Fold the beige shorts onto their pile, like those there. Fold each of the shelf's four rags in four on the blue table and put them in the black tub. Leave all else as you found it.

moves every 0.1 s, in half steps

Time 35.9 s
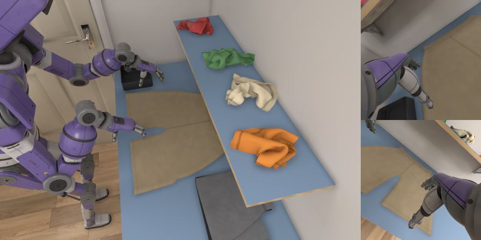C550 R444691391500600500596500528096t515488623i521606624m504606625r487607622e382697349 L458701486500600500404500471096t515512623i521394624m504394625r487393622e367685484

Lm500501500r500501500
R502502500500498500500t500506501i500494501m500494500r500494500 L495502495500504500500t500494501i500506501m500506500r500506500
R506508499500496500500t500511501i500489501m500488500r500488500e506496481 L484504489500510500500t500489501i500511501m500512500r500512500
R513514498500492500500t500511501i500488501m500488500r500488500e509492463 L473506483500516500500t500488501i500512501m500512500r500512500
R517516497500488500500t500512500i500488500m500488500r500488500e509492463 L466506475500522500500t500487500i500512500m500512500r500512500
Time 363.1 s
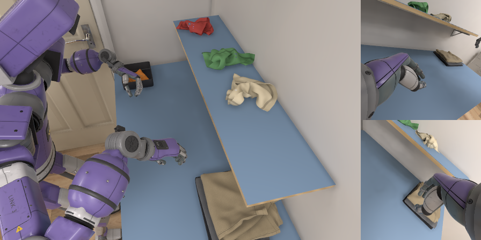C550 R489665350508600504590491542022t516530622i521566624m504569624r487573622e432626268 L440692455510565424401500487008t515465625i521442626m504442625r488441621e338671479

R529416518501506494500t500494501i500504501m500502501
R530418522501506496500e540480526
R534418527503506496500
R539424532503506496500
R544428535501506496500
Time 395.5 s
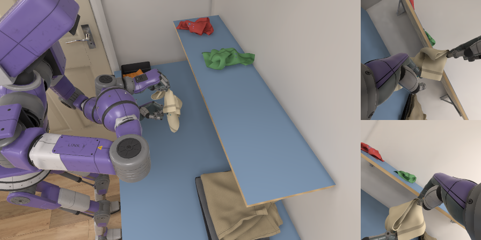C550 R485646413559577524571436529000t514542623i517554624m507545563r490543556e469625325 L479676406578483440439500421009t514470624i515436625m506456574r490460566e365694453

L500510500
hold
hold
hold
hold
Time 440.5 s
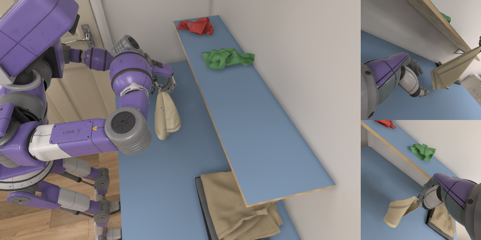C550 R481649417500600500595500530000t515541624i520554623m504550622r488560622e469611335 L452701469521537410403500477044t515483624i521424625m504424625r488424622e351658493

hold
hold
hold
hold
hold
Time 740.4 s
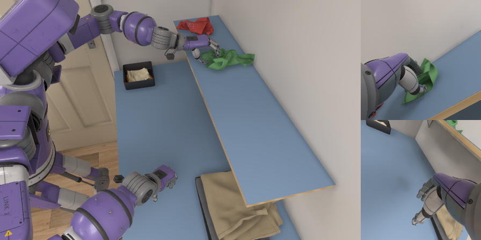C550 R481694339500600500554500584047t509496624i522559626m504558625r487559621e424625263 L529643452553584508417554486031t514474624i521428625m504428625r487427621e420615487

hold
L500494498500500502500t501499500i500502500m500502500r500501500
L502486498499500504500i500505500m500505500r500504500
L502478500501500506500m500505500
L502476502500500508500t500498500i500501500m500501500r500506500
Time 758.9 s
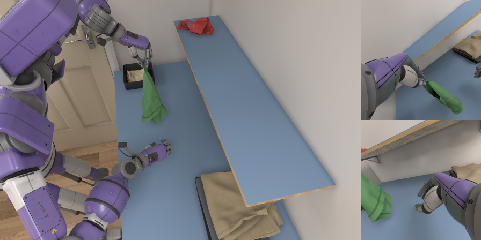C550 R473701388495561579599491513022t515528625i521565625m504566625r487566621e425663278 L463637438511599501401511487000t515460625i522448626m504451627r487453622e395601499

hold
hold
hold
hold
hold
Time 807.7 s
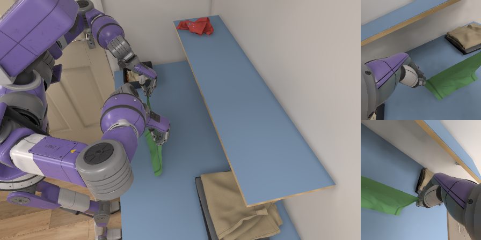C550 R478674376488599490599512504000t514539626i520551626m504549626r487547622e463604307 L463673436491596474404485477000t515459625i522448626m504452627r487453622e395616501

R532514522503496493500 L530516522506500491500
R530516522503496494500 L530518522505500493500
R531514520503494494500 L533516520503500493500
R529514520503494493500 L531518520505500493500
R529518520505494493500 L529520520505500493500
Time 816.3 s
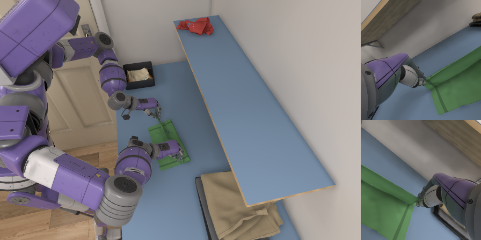C550 R491717384530595513587468538000t513539626i521550626m504549626r487547622e461639305 L467717440531595509413532462000t516459625i522448626m504452627r487453622e404648492

R481522492503500494500 L478526490505500495500
R481524490503500494500 L479526492505500495500
R483522493503500494500 L481522492505498495500
R487518493501500496500 L485518493503500496500
R491512496501500496500 L489514496503500496500
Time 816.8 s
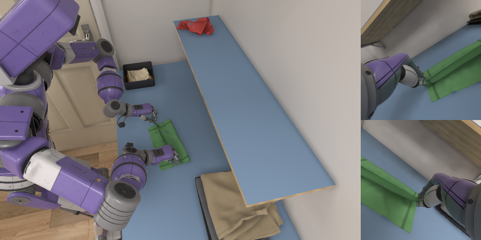C550 R487723383534593515585463537000t513539626i521550626m504549626r487547622e459646304 L462723438535593512415537464000t516459625i522448626m504452627r487453622e404654489

R494506497
hold
L502500500
hold
hold
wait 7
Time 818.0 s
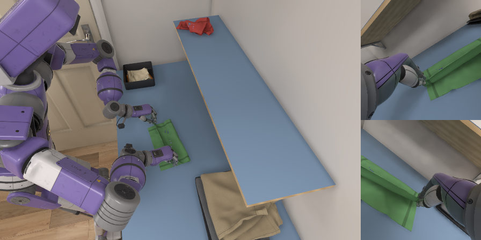C550 R486723382535593515585462537000t513539626i521550626m504549626r487547622e458647304 L462723438535593513415538463000t516459625i522448626m504452627r487453622e404656488

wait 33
R498502498 L498502500
R494502497500502500500 L498504498502502500500
R491504494500504498500 L499506496502504498500
R489506492500504498500 L497506495502504498500
R489510492500504498500 L494508497502504498500
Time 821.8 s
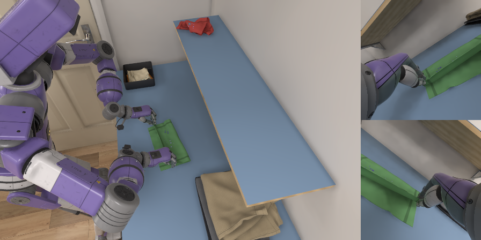C550 R484724381536592514586461534000t513539626i521550626m504549626r487547622e457648303 L461724437537592513414539466000t516459625i522448626m504452627r487453622e404656488

R487510492502506498500 L494510497502504498500
R487510492503506496500e497510504 L495510495502506498500
R487510492501504496500 L493510495502506498500
R489510494 L493510497501502496500
R487512493500502498500 L492512499e503506494
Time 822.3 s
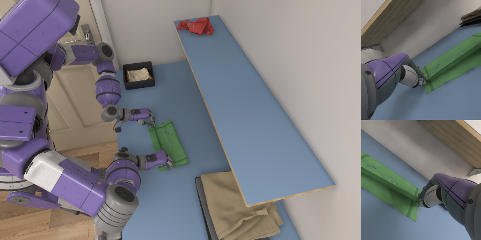C550 R481727379539591514586459531000t513539626i521550626m504549626r487547622e456651304 L459727436539591513414541470000t516459625i522448626m504452627r487453622e403658487

R487510495 L492510499500500498500
R489510496 L493508497
R493508497 L493508497
R494506497500500498500 L494506499
hold
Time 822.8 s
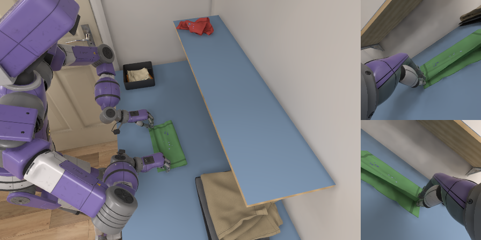C550 R479729378540590514585457530000t513539626i521550626m504549626r487547622e455654304 L458729435540591513414542470000t516459625i522448626m504452627r487453622e403659486

L500502500
hold
L500500500
hold
R500498498
R500494498
R500490500500502500500
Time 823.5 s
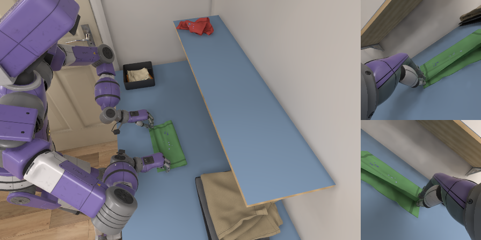C550 R479729378540590514585457530000t513539626i521550626m504549626r487547622e455654303 L458729435540591513414542470000t516459625i522448626m504452627r487453622e403660486

R498486500
R496484499500504500500
R494486497500506500500
R491494496
R489500496500504500500
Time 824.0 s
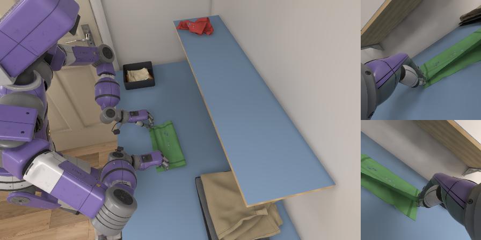C550 R477725378541590513586457527000t513539626i521550626m504549626r487547622e455653303 L458729435540591513414542470000t516459625i522448626m504452627r487453622e403659486

R487506495
R489510496500502498500
R491512496e499508508
R494514499500500498500
R498512500
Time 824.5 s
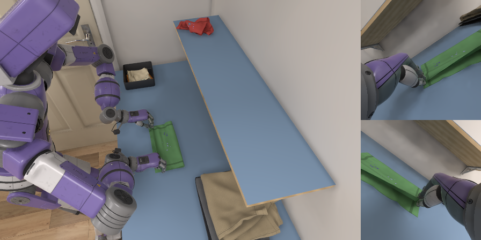C550 R475728377542590512586456525000t513539626i521550626m504549626r487547622e454656304 L458729435540591513414542470000t516459625i522448626m504452627r487453622e403659486

R498508498
R500504500
R500502500
hold
hold
R498498498t503517494i500492497m500497498r500502500 L498498500t501486495i499509497m500504497r500498500
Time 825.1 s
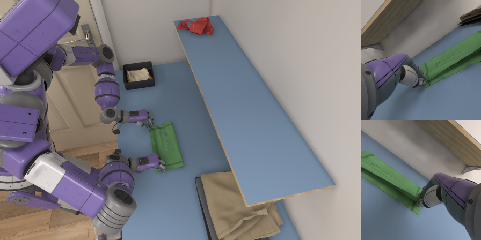C550 R474729377542590512586456525000t513539626i521550626m504549626r487547622e454657304 L458729435540591513414542470000t516459625i522448626m504452627r487453622e403659486

R494496497t502506497i501503500m500505499r500509501 L494496499t500497497i499500498m500496498r500491501
R494496497t502494498i500511500m500512499r499515500 L494496499t499509499i499490500m500484501r499486500
R494496499t502490499i500515500m500516500r500516500 L494496499t499513499i499490499m501485500r500485500
R494496499t501487499i499515498 L494496497t500514500i500487499m501488499r501489500
R492496499t500493500i500508499m500506500 L494496497t500507501i500493500m500495499
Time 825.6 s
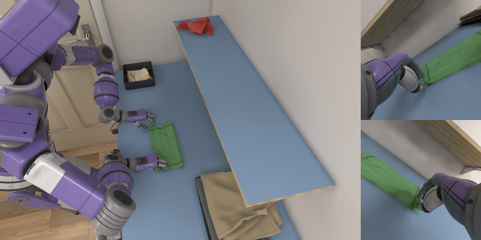C550 R473728376542590512586456525018t515530624i521563625m504564625r487564622e453657304 L456728435540591514414542470018t515470624i521438625m504436626r487437622e403659486

R492498499i500502500m500501500 L493498497i500497500
R493498497e491506492 L491498496r500499500
R489500496e488510488 L491500496t500499500
R487500495e488512490 L489500496
R488498498e491508492 L487498495
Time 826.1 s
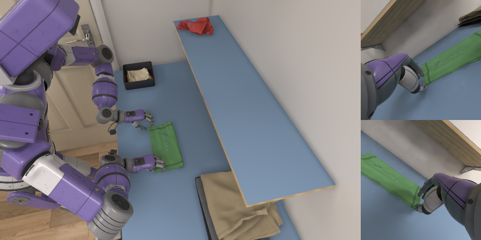C550 R470728375542590512586456525022t515528624i521565625m504566625r487565622e451659301 L454728434540591513414542470022t515472625i521435625m504434625r488434622e402660486

R488494498 L486496497m500501500
R489490496 L489492496
R491484496 L491484496
R494478499 L494476499
R496474499 L498474500500500498500
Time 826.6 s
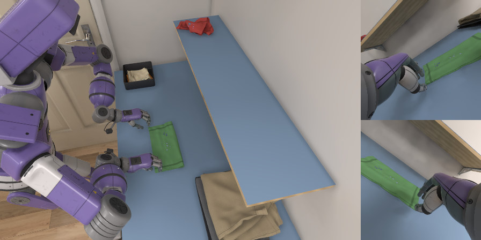C550 R467724375542590512586456525022t515528624i521565625m504566625r487565622e450658299 L451724433540591514414542470022t515472625i521435625m504435625r488434622e401660487

R500482500 L500482500
Le506494499
L500500500
hold
hold
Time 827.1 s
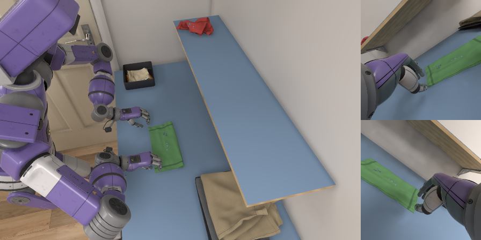C550 R467722375542590512586456525022t515528624i521565625m504566625r487565622e450657299 L451722433540590514415543470022t515472625i521435625m504435625r488434622e401658488

hold
R504494503500496502500t500496500i500504500m500504500r500505500 L502496502502506502500t500504500i500496500m500496500r500496500
R507488505497490504500 L501490506501512504500
R510480510495484505500e516464491 L500484508502518509500
R514476515493478507500 L502482511502524509500
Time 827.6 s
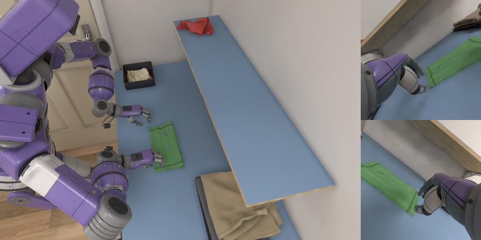C550 R469719376538591514585459534030t515524624i521569625m504569625r487570622e452653297 L451719434538592511410539480029t515475625i521431625m504431625r488431622e400654491

R517474519492476509500 L504482513502528511500
R518476522492476509500 L504482513502530511500
R518480526492474509500 L502484509502530511500
R517484530490474508500 L505488507504530511500e467462524
R518488532490474508500 L505492505504530511500
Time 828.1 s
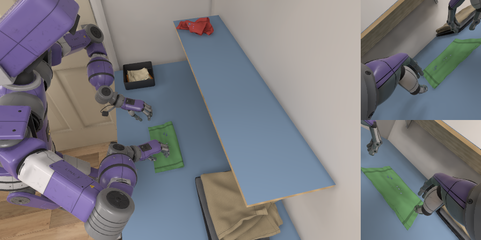C550 R473713383528595513576470557030t515524624i521569625m504569625r487570622e457641297 L452716437531595505405530508030t515476625i521431625m504431625r488430622e393642499

R518494534491472506500e521462518 L505494505504530509500
R516498535491470504500e522466524 L506498503505530507500
R515498539491470502500e522468533 L508500501505530505500
R514500545492470500500e523472541 L508500501507530505500e487486506
R515500552492470500500e523472549 L508500500507532505500
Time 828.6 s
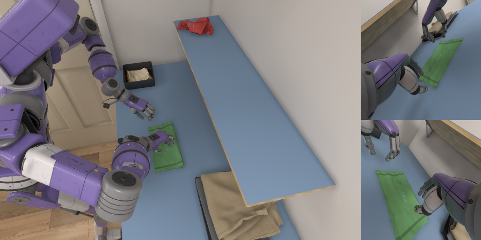C550 R477713394521597512558478578030t515524624i521569625m504569625r487570622e463632305 L453715437525597502410523536030t515476625i521431625m504431625r488430622e389635502

R514500556492468500500e524470555 L506502499505532505500
R512500557492468500500e521470561 L509502498506530503500
R512500557492470500500e518470564 L509504498507530505500
R512502557492470500500e515468570 L509502496507530505500
R508504556491470502500 L509502496507530505500
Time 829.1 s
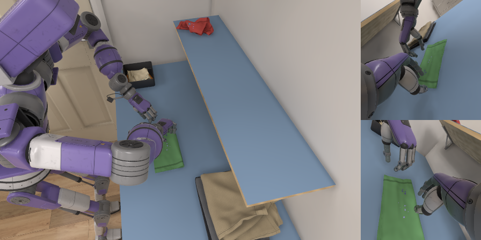C550 R481714410517598510532485594030t515524624i521569625m504569625r487570622e468624322 L455716436522598501424516563030t515476625i521431625m504431625r488430622e393629502

R506502554492470500500 L507504497507530505500
R506504554492470499500 L507504497506532503500
R505506552492472499500 L509506496506532501500
R503510551494474499500 L509510498506530501500
R501516551494474499500 L507514495506530501500
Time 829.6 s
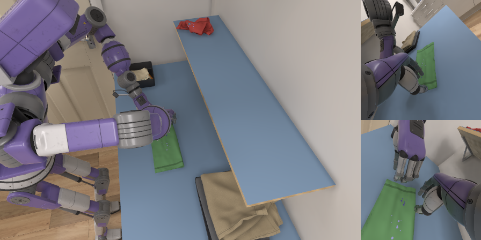C550 R482716425516598507505492600030t515524624i521569625m504569625r487570622e469618343 L457718435521598501445511583030t515476625i521431625m504431625r488430622e402622498

R499522551494472497500 L507516495506532499500
R499524551494472497500 L509518496506532499500
R499528549494474497500 L507522493506530499500
R498526542496478497500 L507520493504526499500
R498522532496482497500e485528536 L505518495504522501500
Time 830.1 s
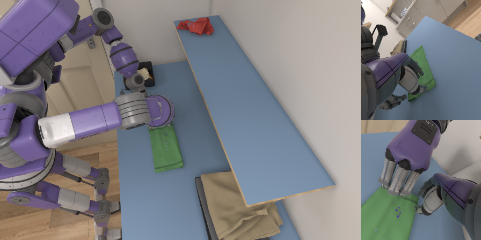C550 R481723437516598506481497598030t515524624i521569625m504569625r487570622e464622362 L459723433522598500471507595030t515476625i521431625m504431625r488430622e411621493

R498516522496488497500 L503512496504516501500
R498510512498494500500 L502506498
R499504504500498500500
hold
hold
R500504500 L500504500
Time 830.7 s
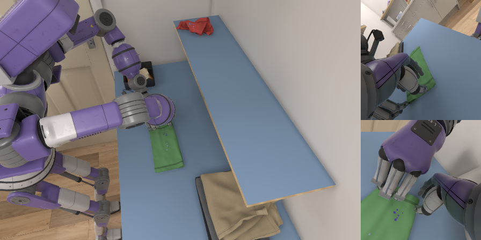C550 R481725440517598506477498597030t515524624i521569625m504569625r487570622e462625365 L460725433521598500476505597030t515476625i521431625m504431625r488430622e414621491

R500510500 L500510500
R500516500 L500516500
R500518500 L498520500
R500520500 L498520498
R500520500e499526494 L500520498
